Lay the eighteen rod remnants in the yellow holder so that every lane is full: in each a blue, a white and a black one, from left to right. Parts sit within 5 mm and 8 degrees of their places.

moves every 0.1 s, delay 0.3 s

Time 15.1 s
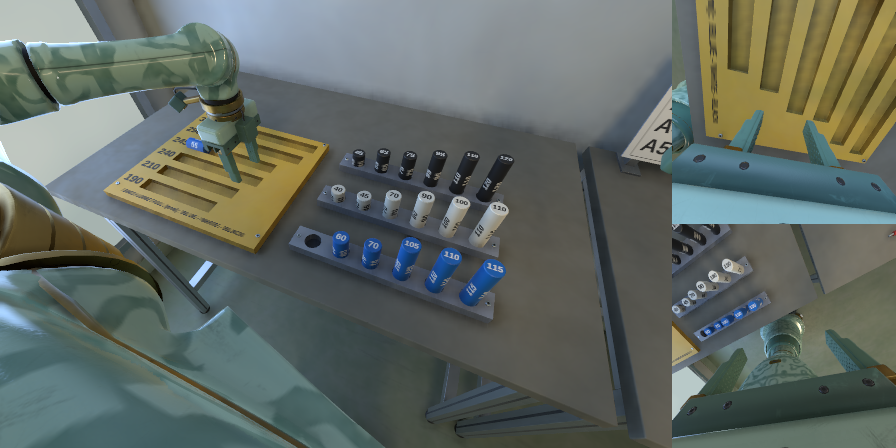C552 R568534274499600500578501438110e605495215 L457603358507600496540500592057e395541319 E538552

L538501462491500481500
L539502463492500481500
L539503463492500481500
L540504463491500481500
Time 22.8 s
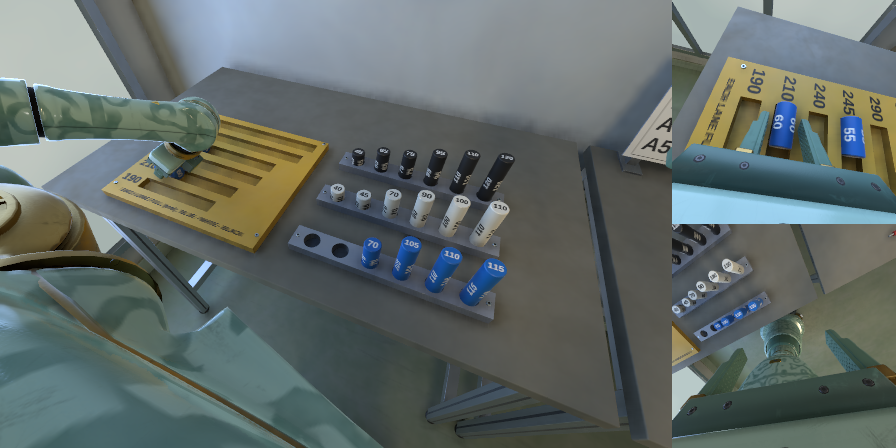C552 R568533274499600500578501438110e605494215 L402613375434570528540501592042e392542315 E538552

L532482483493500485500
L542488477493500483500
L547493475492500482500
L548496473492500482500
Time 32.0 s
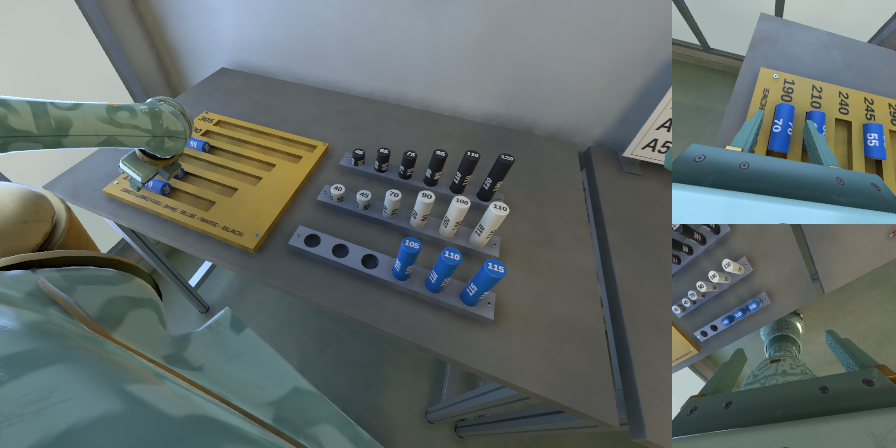C552 R568533274499600500578501438110e605494215 L401607362442578525540501592056e383539302 E538552

L551493479492499484500e505504509
L552494478492500484500
L552496478493500483500
L553496478493500483500
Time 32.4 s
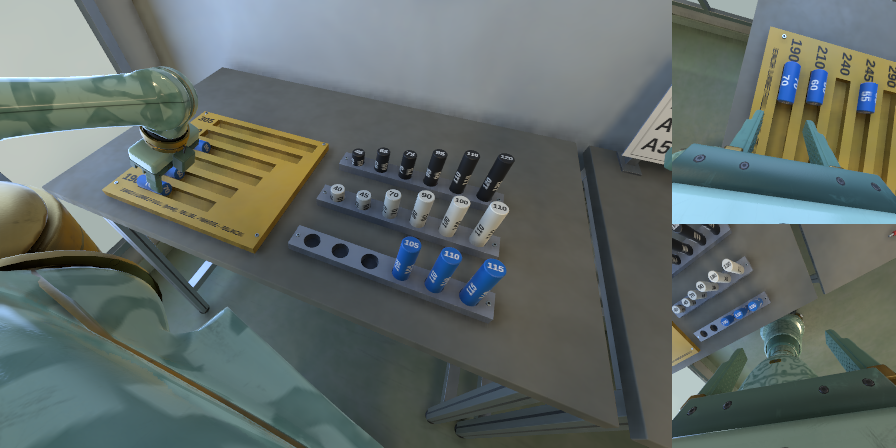C552 R568533274499600500578501438110e605494215 L420602353461591516539501592056e384540304 E538552

L553497478492500483500
L553497478492500483500
L553497478493500483500
L553498477493500483500
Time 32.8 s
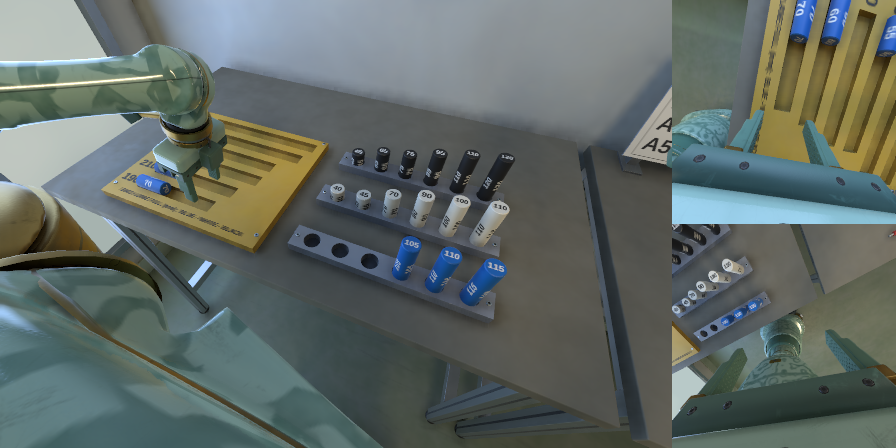C552 R568533274499600500578501438110e605494215 L442601344483598507540501592056e387539309 E538552

L553498477492500483500
L553498478492500483500
L554498478493500482500
L554498477493499482500
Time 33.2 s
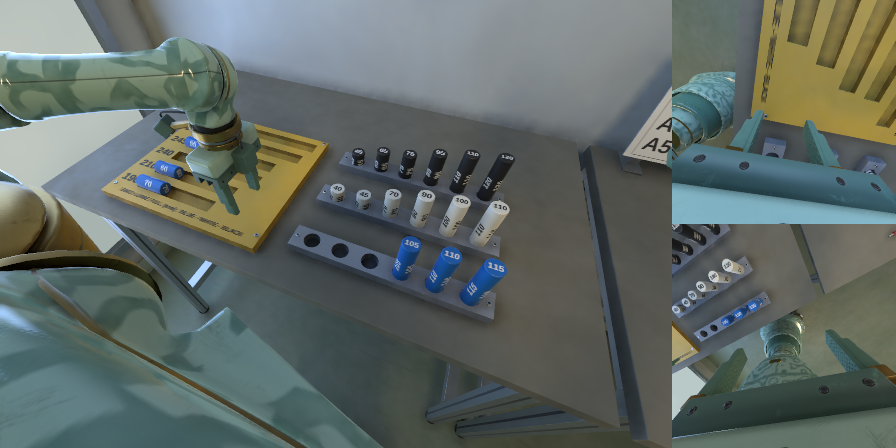C552 R568533274499600500578501438110e605494215 L464599335506600496540501592056e391540315 E538552

L554498477492500482500
L553499477492500483500e518503518
L554499478493500483500e522502519
L554499478493500482500
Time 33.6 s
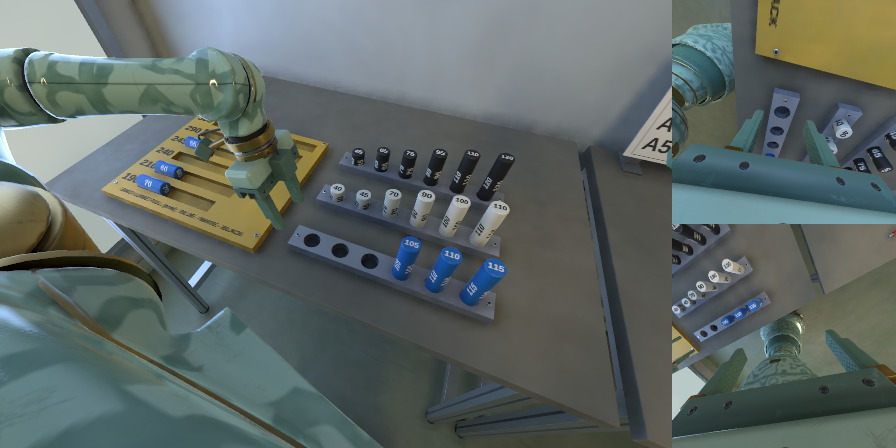C552 R568533274500600500578501438110e605494215 L486599326530594486540501592056e398542322 E538552

L554501477493500482500
L552503478493499483500
L543504481494499486500
L531505486496500489500
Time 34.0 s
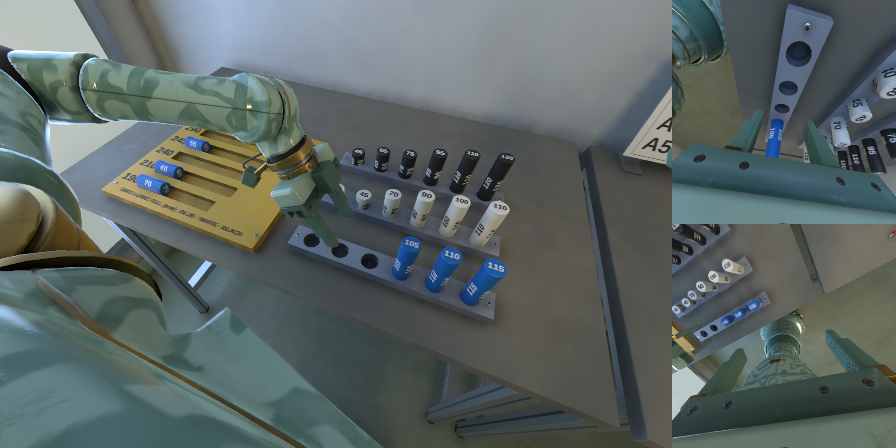C552 R568533274500600500578500438110e605494215 L508599317551583477540501592056e408544330 E538552

L518504491498500493500
L509503495499500496500
hold
hold
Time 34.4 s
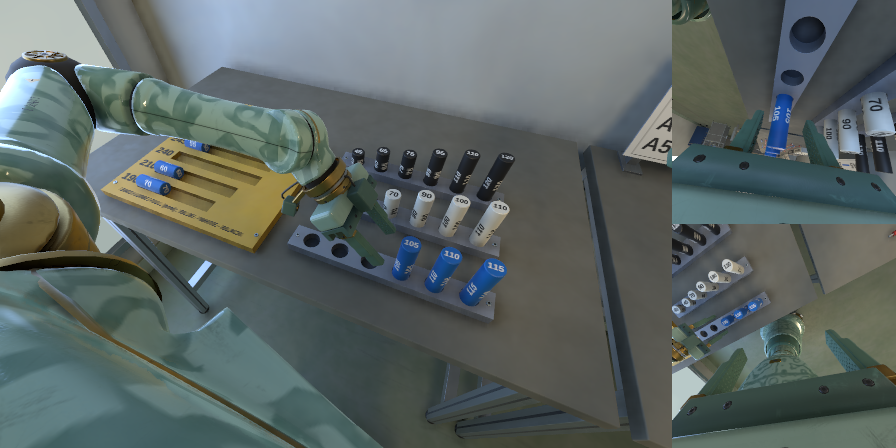C552 R568533274499600500578501438110e605494215 L522601310563572472540501592056e416548335 E538552

hold
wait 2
L505506498
L509511496499500500500
L510513494
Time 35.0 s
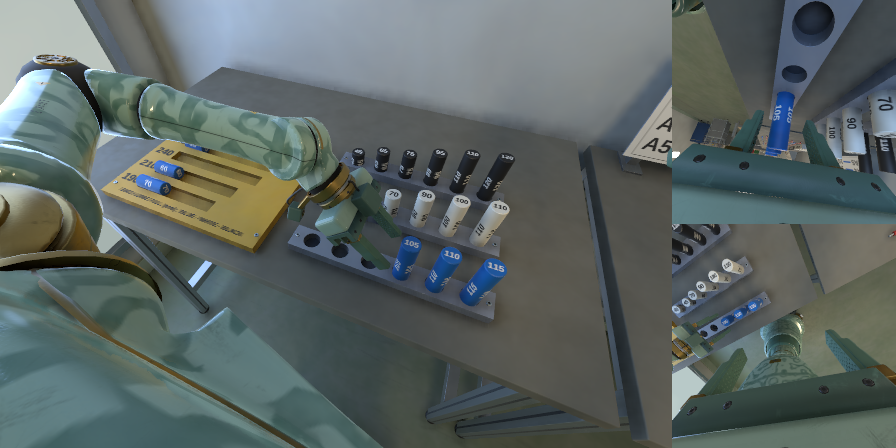C552 R568533274499600500578501438110e605494215 L523601310564571472540500592056e417549335 E538552

L509511495500500501482
L506508496
L503504498500500500500
L501501499
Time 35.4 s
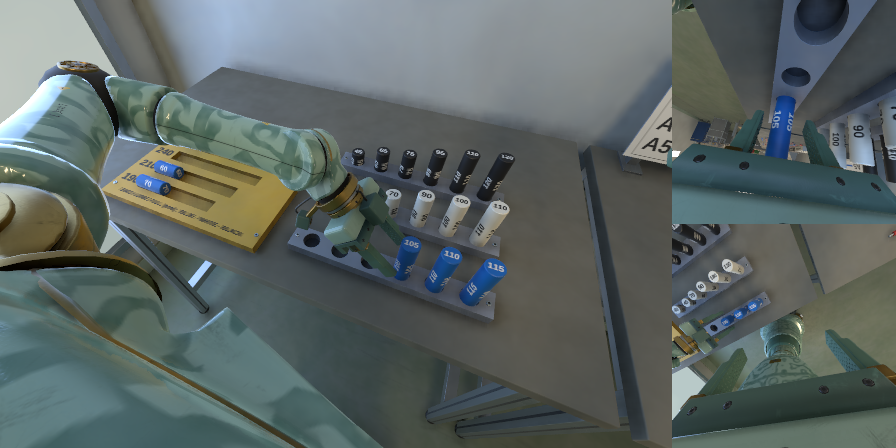C552 R568533274499600500578501438110e605494215 L527607308563572471540501592038e422552337 E538552

hold
hold
L500500500500500500462
hold
hold
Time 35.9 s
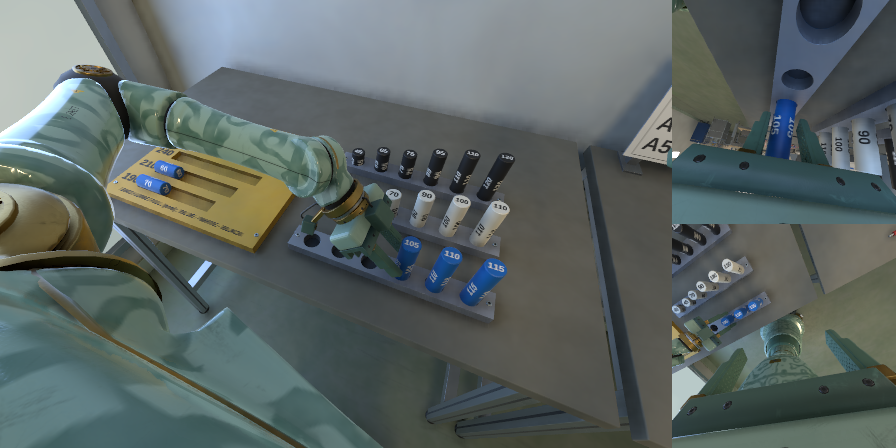C552 R568533274499600500578501438110e605494215 L528607308564572471540502592038e423553337 E538552

hold
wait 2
L500487500
L498476501501500501500
L488475507502500505500
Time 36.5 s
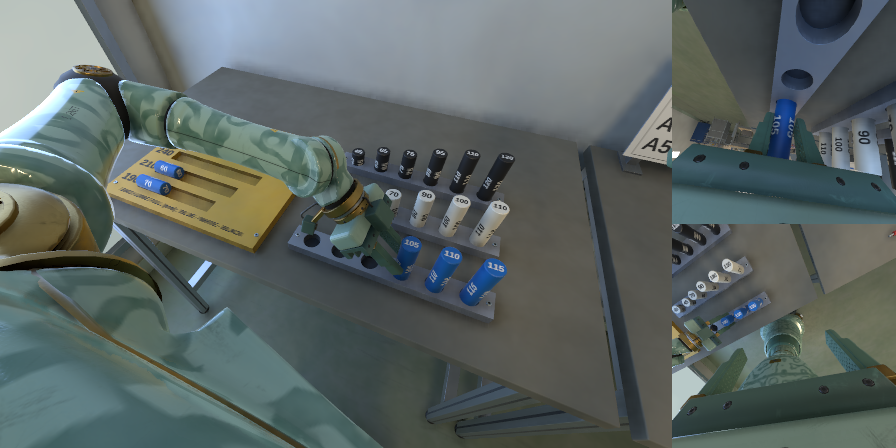C552 R568533274499600500578501438110e605494215 L528607308564572471540502592029e423553337 E538552

L476480515504500510500
L464485523506500514500
L456490529507501516500
L453494531507501518500
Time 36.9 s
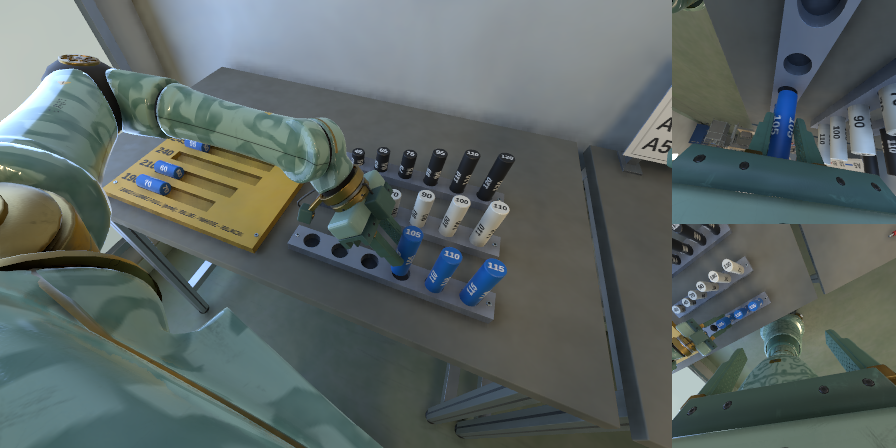C552 R568533274499600500578501438110e605494215 L524599310560575473539502592029e419547336 E538552

L452495532507500518500e483486490
L452497532508500519500
L452498532508500519500
L452499532507500519500
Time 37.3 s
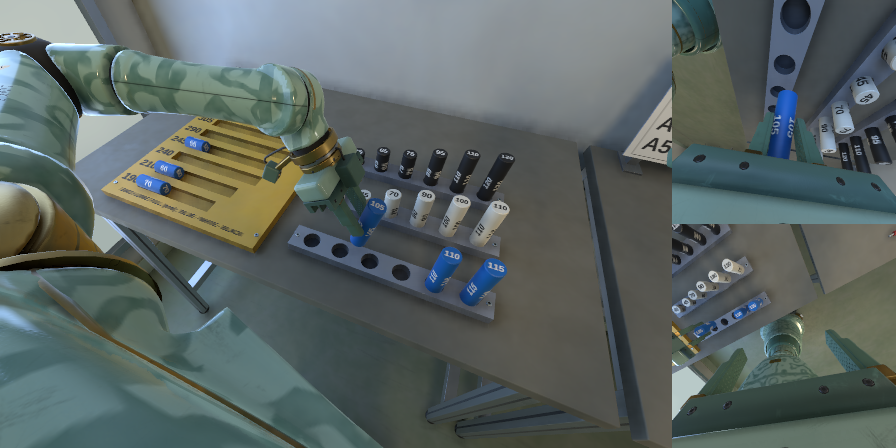C552 R568533274499600500578501438110e605494215 L506595322541589481540501592029e411541332 E538552

L452500533507500518500
L453501532508500518500
L453502532508500519500
L452502532508500519500
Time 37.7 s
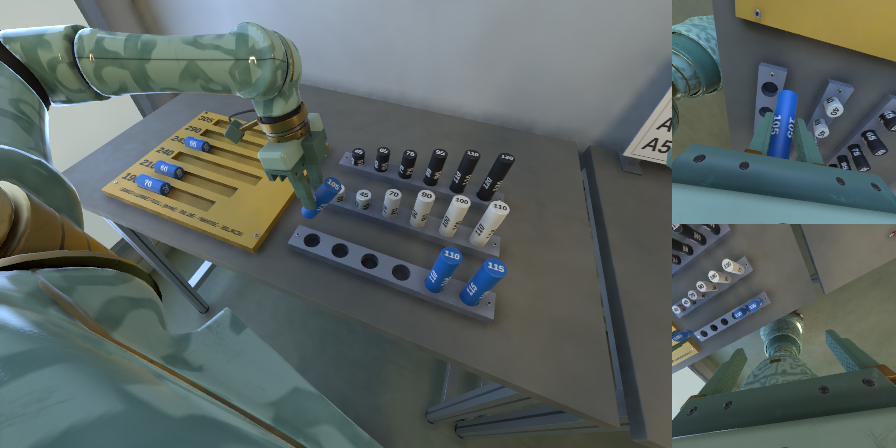C552 R568533274499600500578501438110e605494215 L487595336517598491540502592029e405539328 E538552

L452503532508500519500
L453504532508500519500
L453504532508500519500
L453505531508500518500
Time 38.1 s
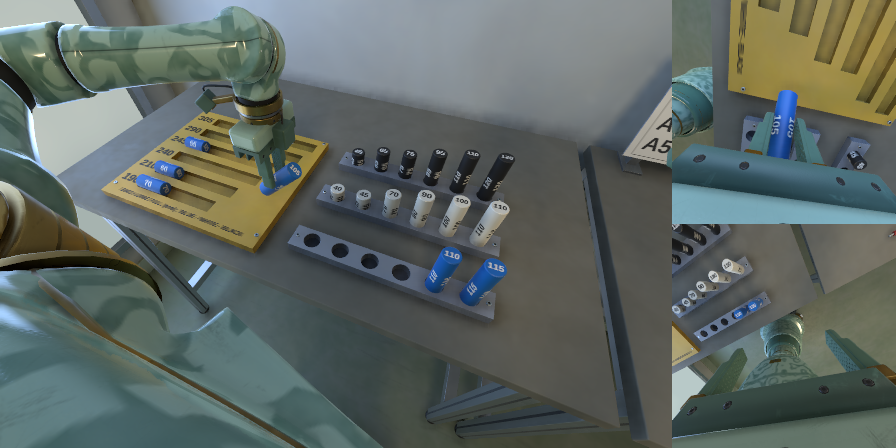C552 R568533274499600500578501438110e605494215 L465596351489599503540501592029e402539326 E538552

L453506531508500518500
L453507531508501519500
L454508531508501519500
L454509530508500518500
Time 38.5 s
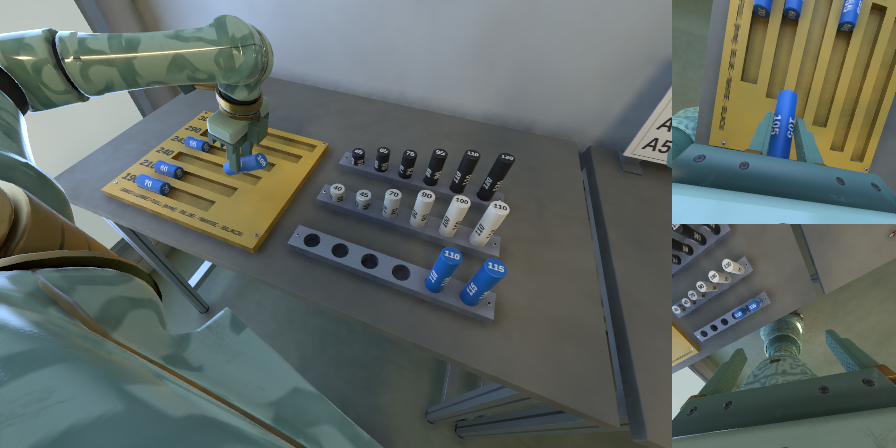C552 R568533274499600500578501438110e605494215 L448597363467594513539501592029e401540325 E538552

L455510529508500517500
L463509523507501515500
L473508516505501511500
L484505509503500507500e501498502
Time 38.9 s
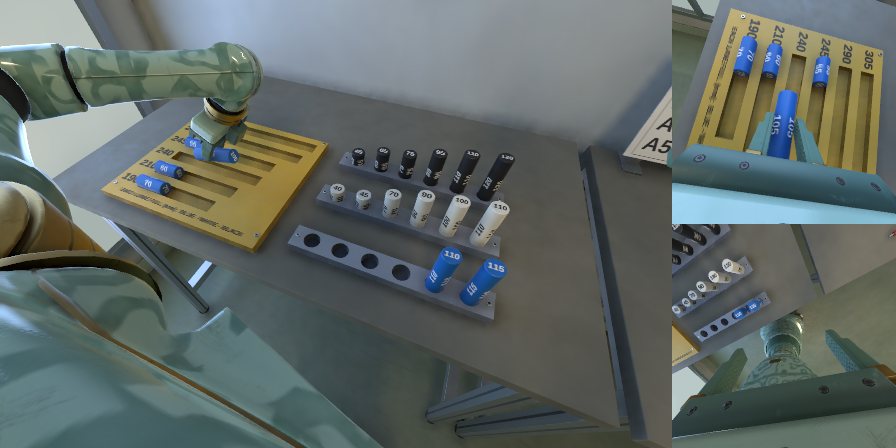C552 R568533274499600500578501438110e605494215 L429601376445580522539502592029e400542324 E538552

L491503504502500504500
L497500502
hold
hold
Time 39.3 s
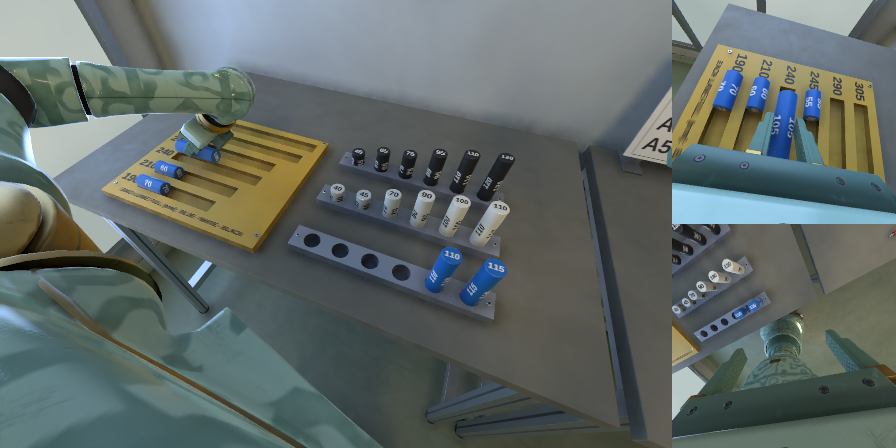C552 R568533274499600500578501438110e605494215 L419604382434571527539502592029e401542325 E538552

hold
hold
L493506503
L486513506
L483516506
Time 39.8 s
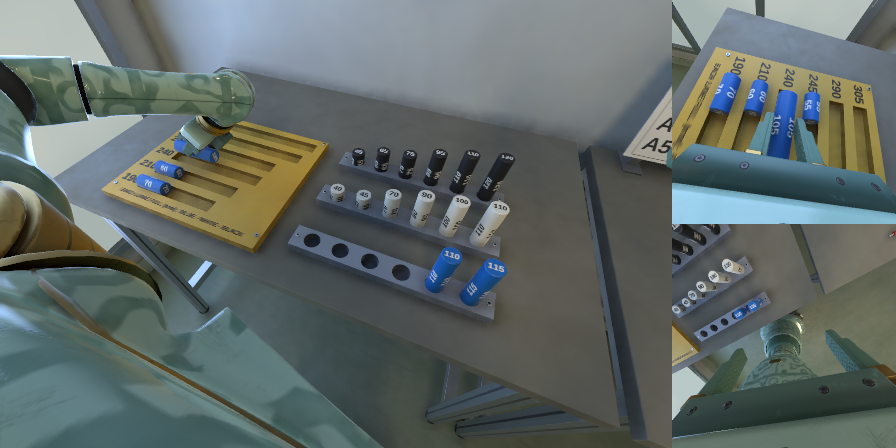C552 R568533274499600500578501438110e605494215 L419604382434570527540501592029e401542325 E538552

L486515505501501499500
L490512503
L494508502500500500513
L498504500
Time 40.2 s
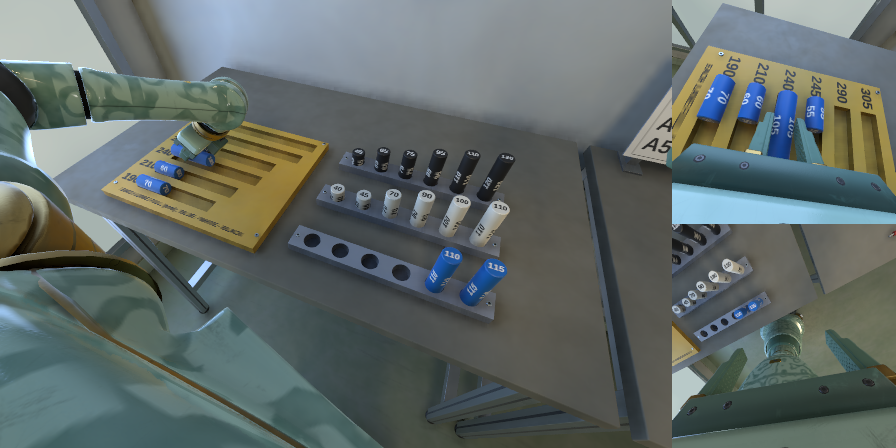C552 R568533274499600500578501438110e605494215 L413611385434570528540501592029e400543324 E538552

L499501500
hold
hold
hold
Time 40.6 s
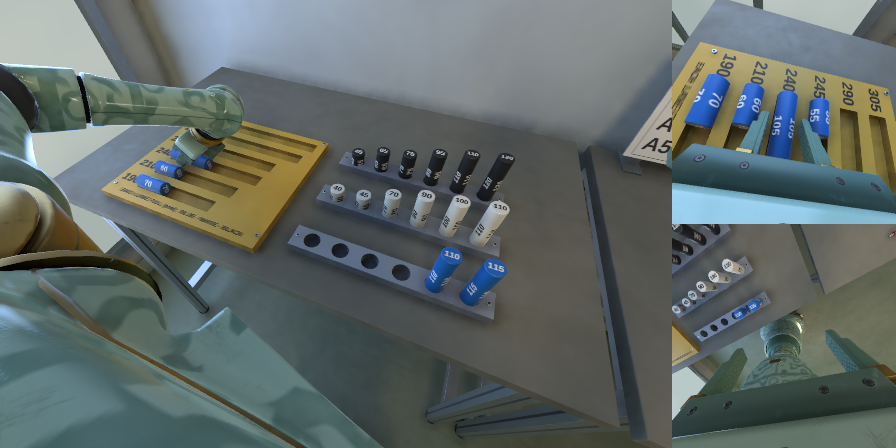C552 R568533274499600500578501438110e605494215 L411613385434570528540501592042e401544324 E538552

L502489499499500496500
L505478497497500491514
L518477488495500488500
L531482480494500487500
L542488474494500486500
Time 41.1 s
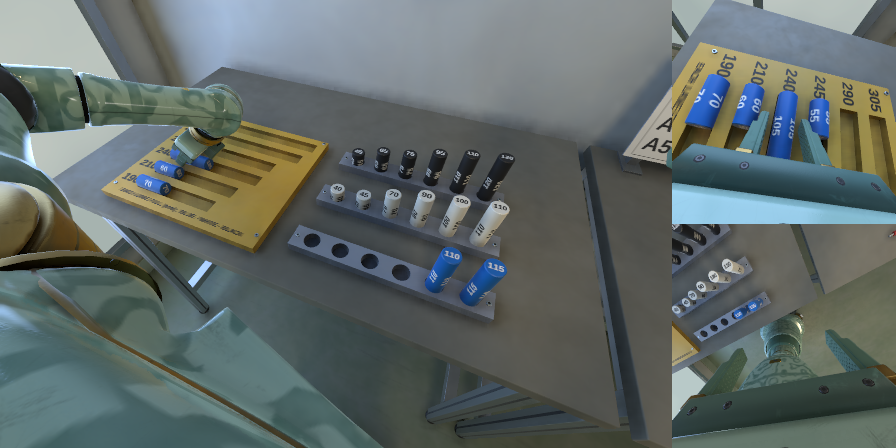C552 R568533274499600500578501438110e605494215 L412610385437573527540501592044e398543322 E538552

L545491471493500486500
L547493469493500485500
L547494469493499485500
L547496468493499485500
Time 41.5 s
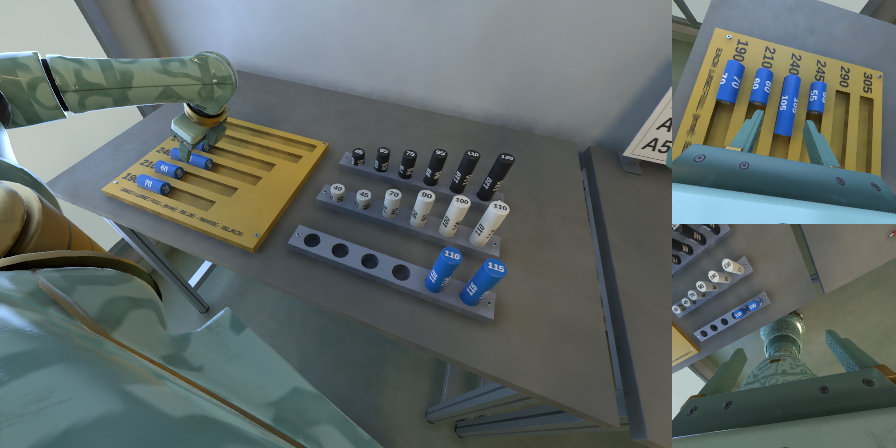C552 R568533274499600500578501438110e605494215 L425603377452585521540500592056e396541321 E538552

L548497468493500485500
L548497468493500484500
L548497468492500484500
L548497468492500484500
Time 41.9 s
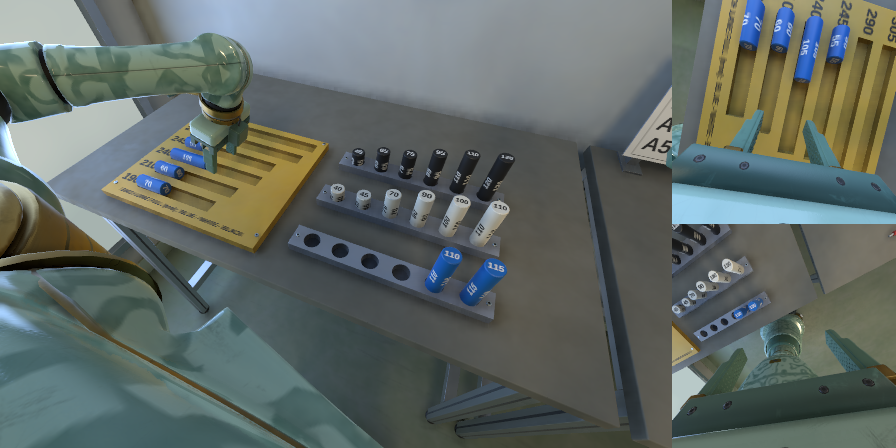C552 R568533274499600500578501438110e605494215 L447601362474596511540500592056e398541322 E538552

L549497468493500484500
L549497468493500484500e510496509
L548497467493500485500
L548497468493500484500
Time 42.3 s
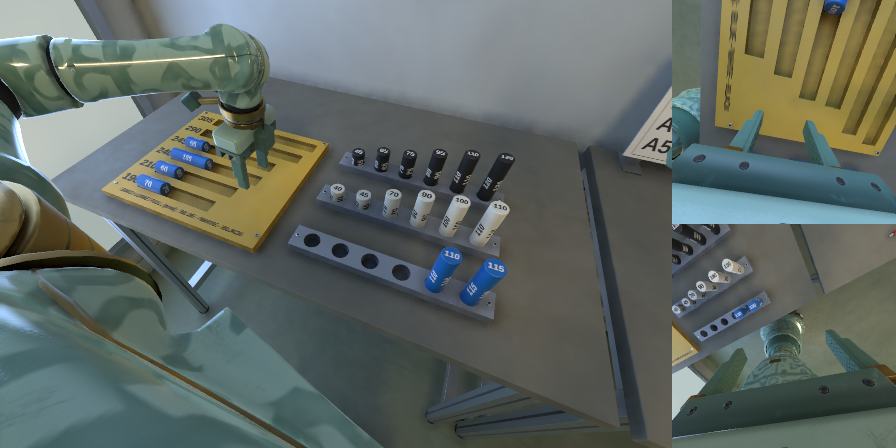C552 R568533274499600500578501438110e605494215 L465600351493600503540500592056e401541325 E538552

L549498467493500484500
L549498467493500484500
L549499467493500484500
L549499467493500484500
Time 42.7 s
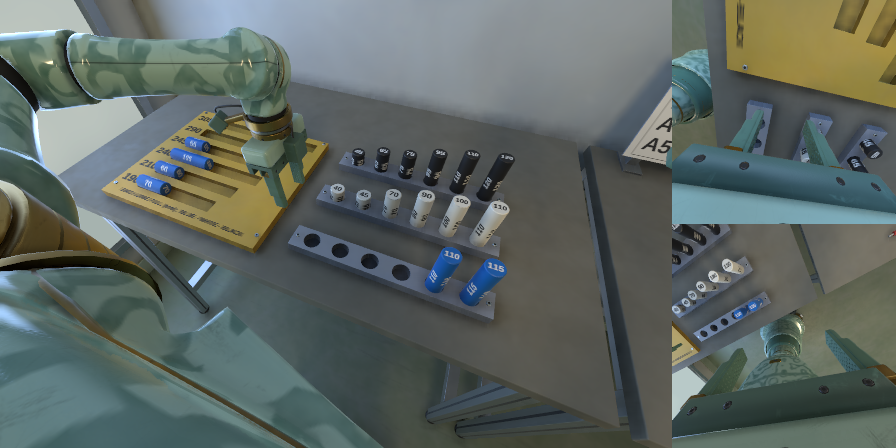C552 R568533274499600500578501438110e605494215 L484599338515599493540500592056e406540329 E538552

L549499468493500484500e520504512
L549499467493500484500e523506512
L549499467493500483500e525510511
L549501467493500483500e527514511
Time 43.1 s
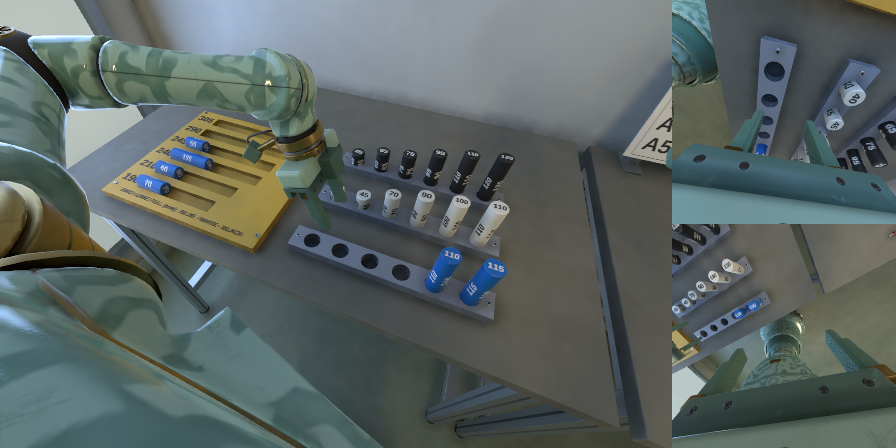C552 R568533274499600500578500438110e605494215 L505598324535592484540501592056e414541334 E538552

L547502469493500484500e528514511
L539504474494500487500e526516508
L529504481495500490500
L517503488497500494500
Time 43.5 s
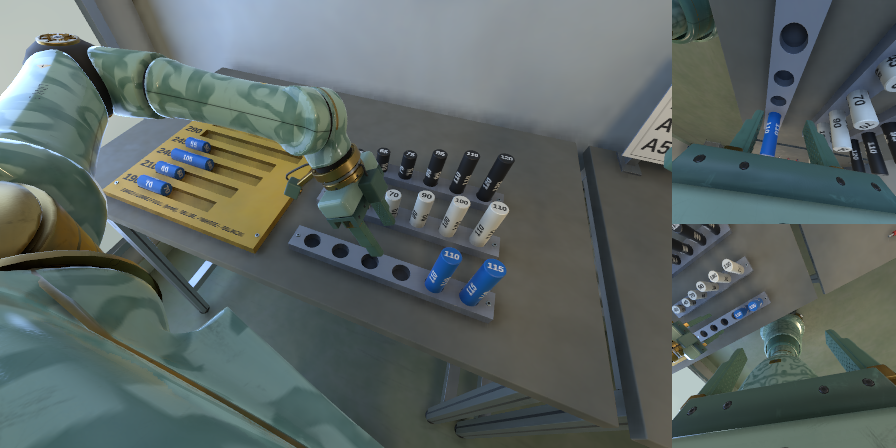C552 R568533274499600500578500438110e605494215 L527599310557579475540500592056e426546339 E538552

L509503494499500496500
hold
hold
hold
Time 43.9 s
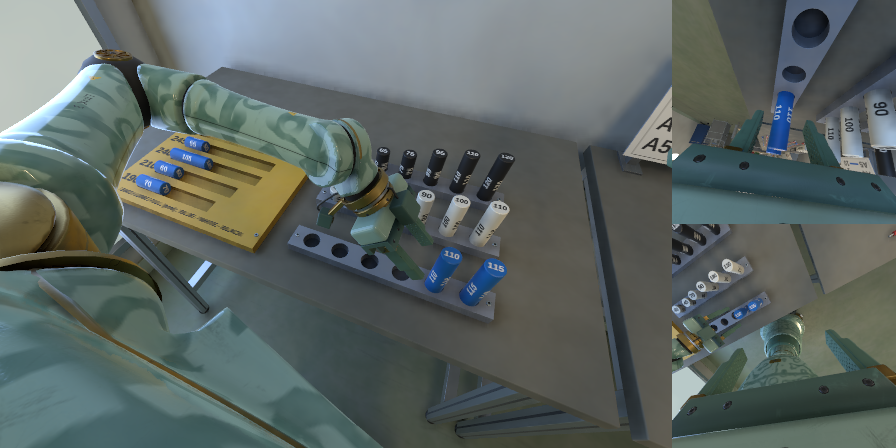C552 R568533274499600500578501438110e605494215 L535600304563572472540501592056e432550340 E538552

hold
hold
L505506497
L509512496499500501500
L511513495
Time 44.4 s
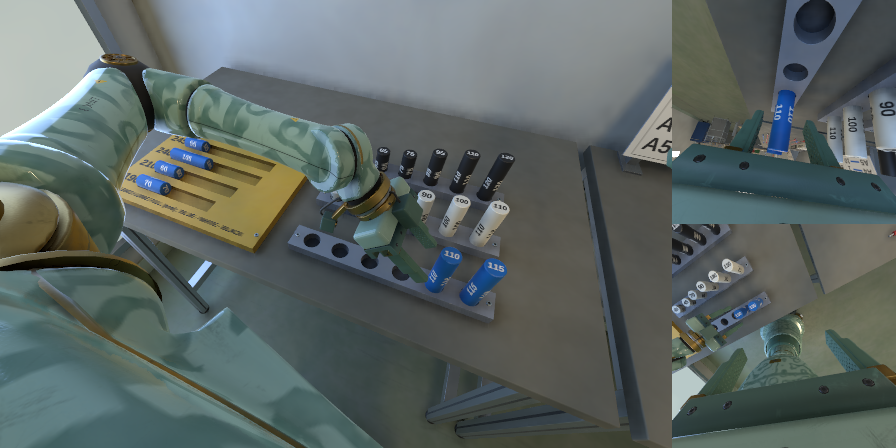C552 R568533274499600500578501438110e605494215 L536600304564571472540500592056e432551340 E538552

L510511496500499501482
L506508497
L503504498
L501501499
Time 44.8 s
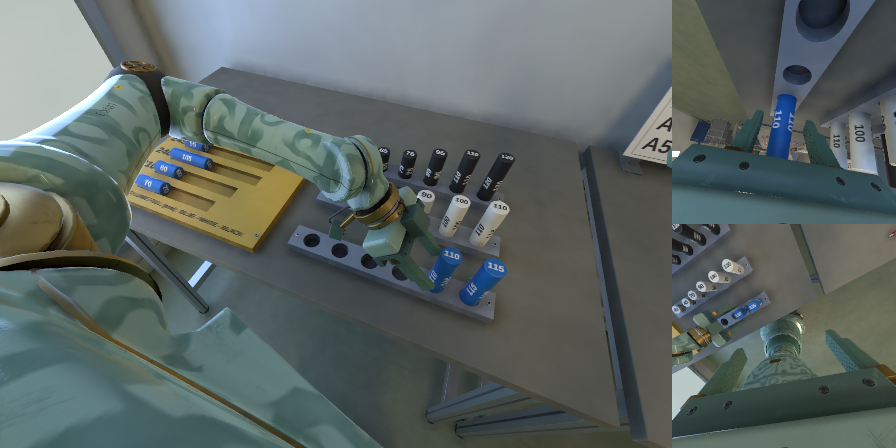C552 R568533274499600500578501438110e605494215 L540605302563572471540502592045e437554341 E538552

hold
hold
L500499499500500499462
hold
hold
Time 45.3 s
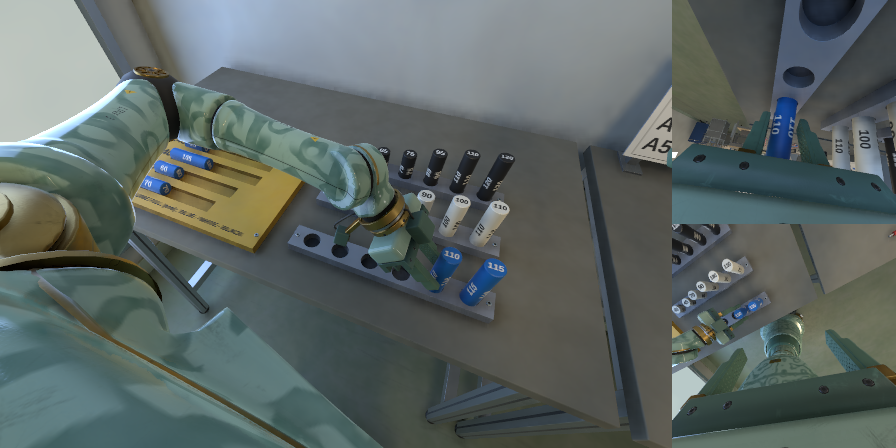C552 R568533274499600500578501438110e605494215 L541607302563572472539502592038e438555341 E538552

hold
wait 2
L500488500
L498476501501500501500
L487475507502500505500
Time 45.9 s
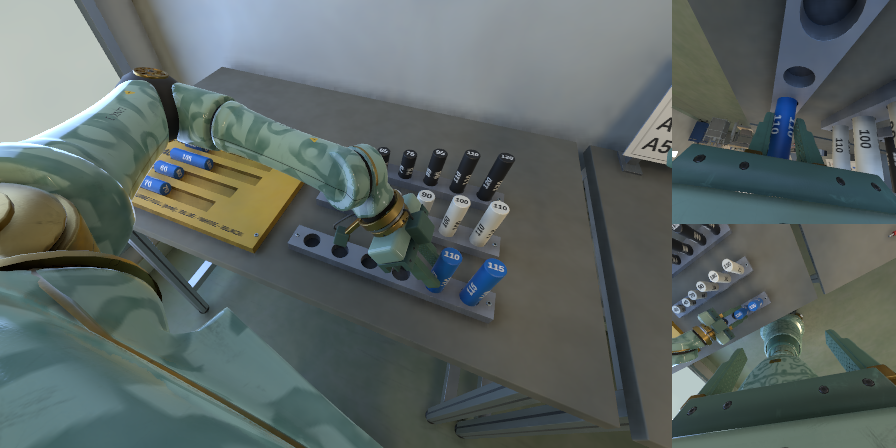C552 R568533274499600500578501438110e605494215 L541607302564571472539501592029e438555341 E538552

L473481514503501509500
L461487522505501512500
L454491528506500514500
L452494532506500515500
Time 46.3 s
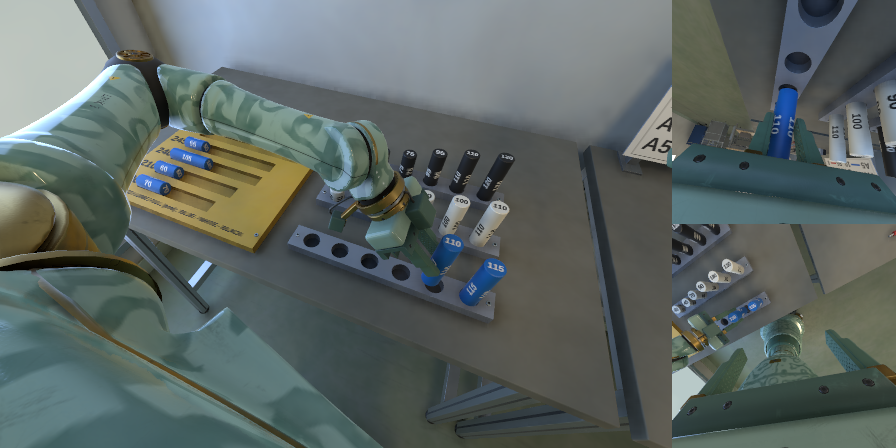C552 R568533274499600500578501438110e605494215 L536598305559576474539501592029e434548341 E538552

L453495534506500516500
L454497535506500516500
L454498537507500516500
L455500538507500516500e485490492
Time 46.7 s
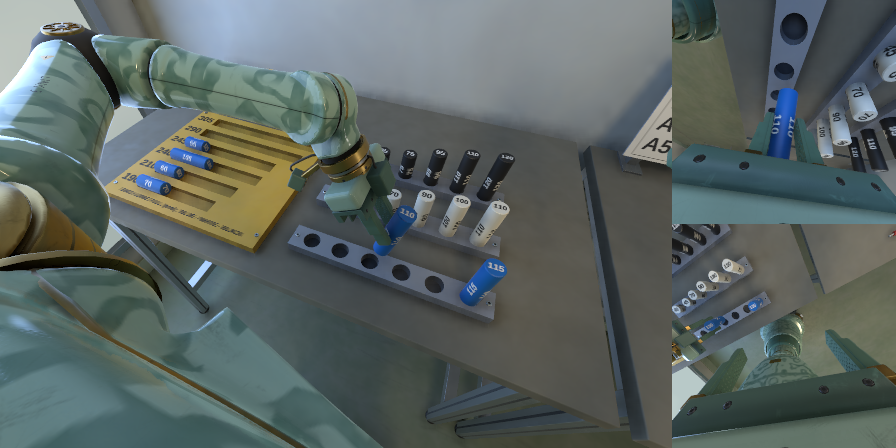C552 R568533274499600500578501438110e605494215 L517595318543588481539501592029e422541337 E538552

L456500539506500516500
L457500540506500516500
L458501541507500516500
L459502542507500516500
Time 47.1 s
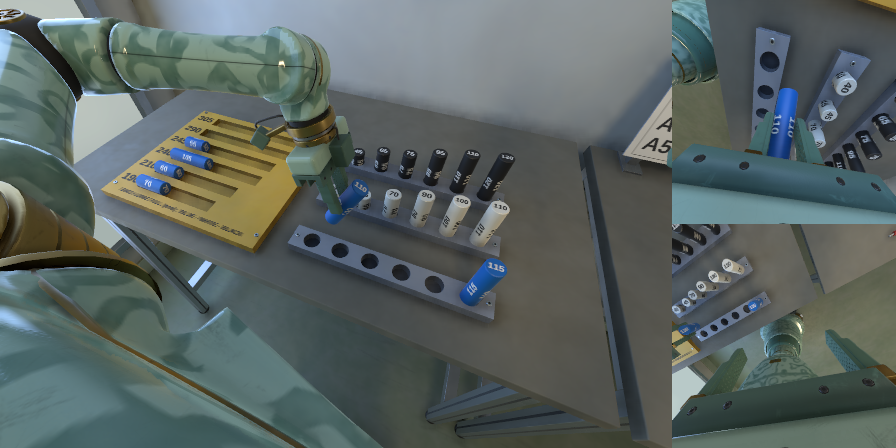C552 R568533274499600500578501438110e605494215 L498594334522597489539501592029e414537334 E538552

L460503543507500516500
L462503544507500516500
L462503544507500516500
L463503545507500516500
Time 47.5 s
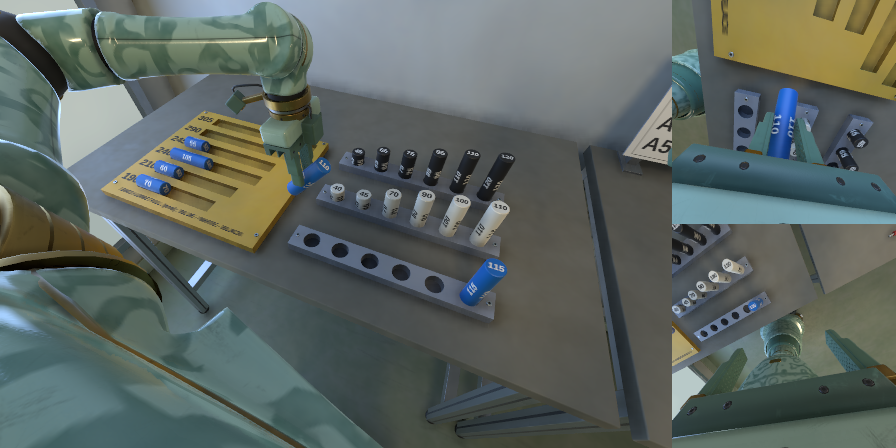C552 R568533274499600500578501438110e605494215 L481595351501600498540502592029e411537332 E538552

L464504545507500516500e509498505
L465504546507500516500e511498506
L466504547508501515500e513500507
L467506547508501515500
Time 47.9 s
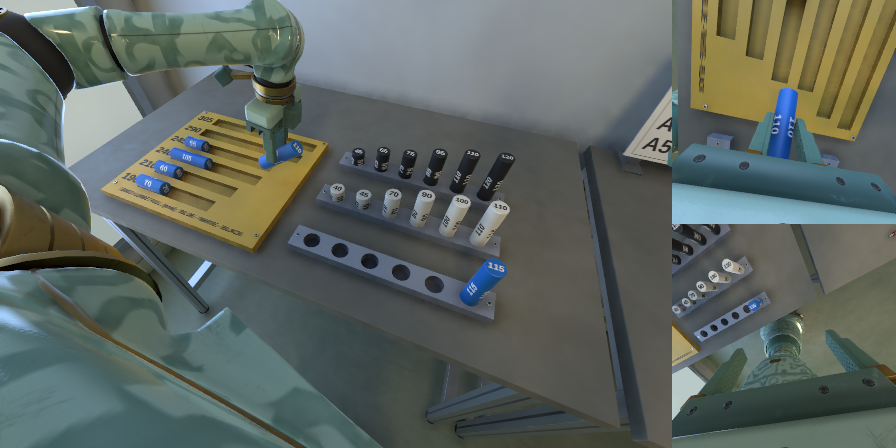C552 R568533274499600500578501438110e605494215 L466597370479598507539502592029e414537333 E538552

L468506547507500516500
L468507547507500516500
L469507548508501516500
L470508548508501516500
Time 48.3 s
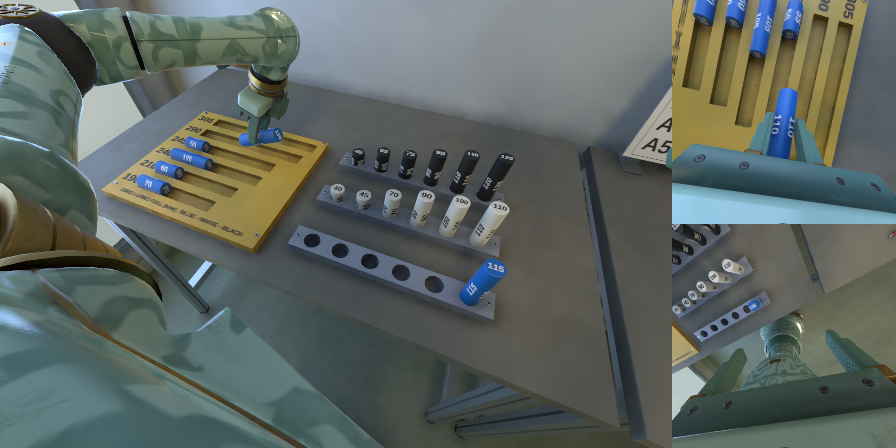C552 R568533274500600500578501438110e605494215 L453599389459590516539502592029e420538337 E538552

L471508546507501515500
L476507537506501512500
L481506527505501509500
L488504515504501506500
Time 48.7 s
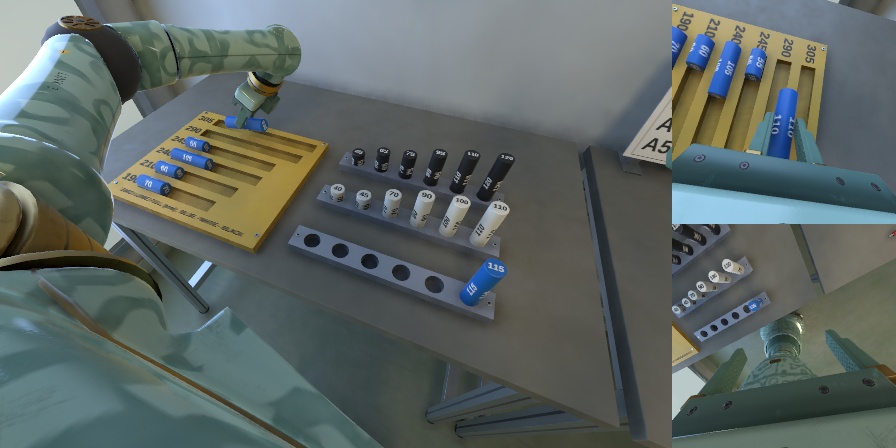C552 R568533274500600500578501438110e605494215 L441603409441577523539502592029e431542341 E538552

L493502507
L497501502501500502500
hold
hold
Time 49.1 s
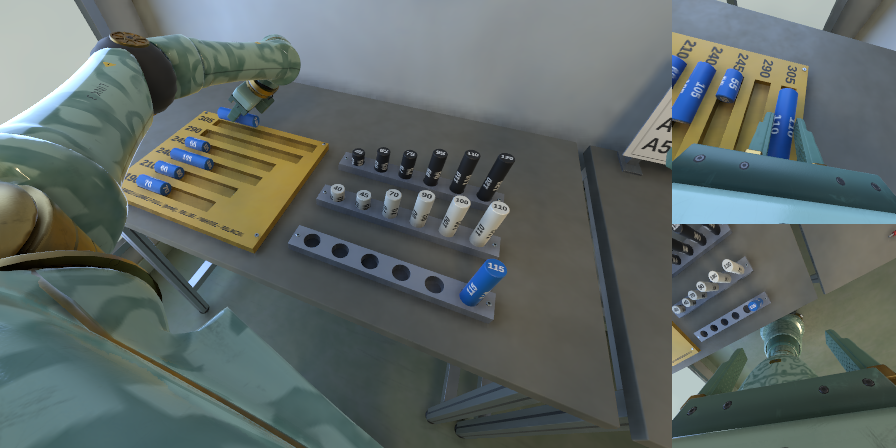C552 R568533274499600500578501438110e605494215 L435605417434570527540501592029e437546342 E538552

hold
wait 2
L492506503500500499500
L485512507
L483516508
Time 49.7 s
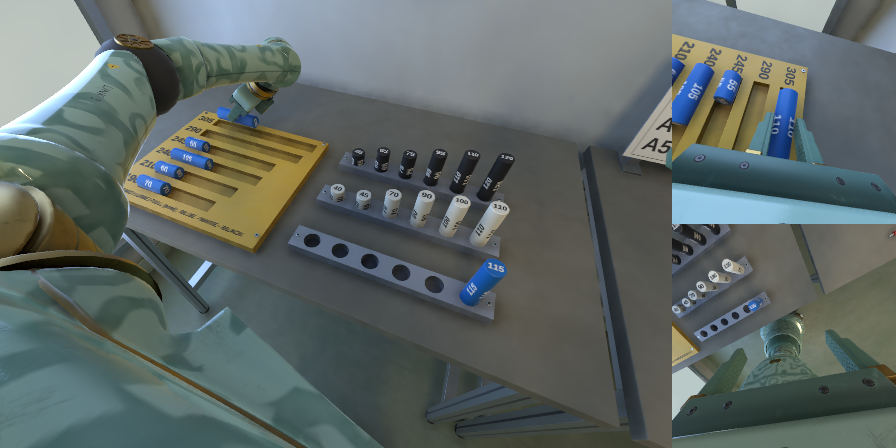C552 R568533274499600500578501438110e605494215 L435605417434569527539501592029e437546342 E538552

L485515507
L490512504
L495508502501501499513
hold
